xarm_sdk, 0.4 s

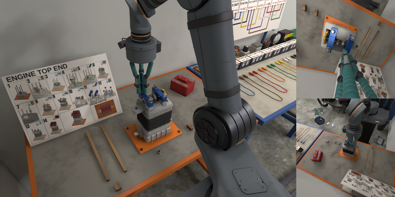R 547 -36 237, -2 0 -100, -89 45 1, 11. Base. Camera 36 242 684, 65 -39 -65, -50 -87 2
arm.set_servo_cartesian([546.8, -35.6, 236.8, 179.2, -0.6, -116.6])
arm.set_gripper_position(76)
base.move(0.0, 0.0, 0.0)

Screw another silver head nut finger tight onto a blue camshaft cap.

arm.set_servo_cartesian([546.8, -35.6, 236.8, 179.2, -0.6, -116.5])
arm.set_gripper_position(170)
base.move(0.0, -0.2, 0.0)
